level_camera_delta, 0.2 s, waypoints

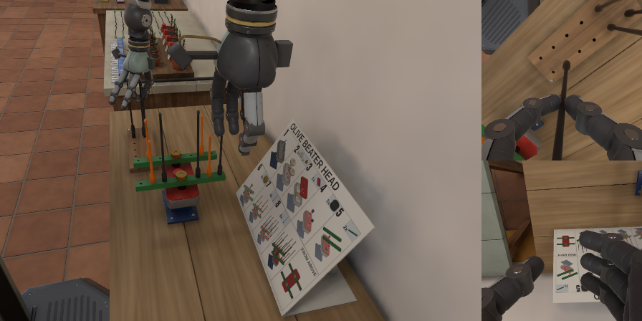R 19 268 432, -1 100 1, -30 -1 95, 34, tips 0 -26 145, 23 25 147, 0 26 147, -23 25 147. L -275 513 1006, -5 100 -7, 47 9 88, 2, tips 0 11 145, 23 -97 134, 0 -8 146, -23 -96 134. Base. Camera 746, 4 59 81, 100 -8 0

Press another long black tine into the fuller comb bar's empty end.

R500500500500500500501t500500500i500501500m500500500r500499500 L508477452500502501498t500495497i500507505m500511496r500507505 B500500500
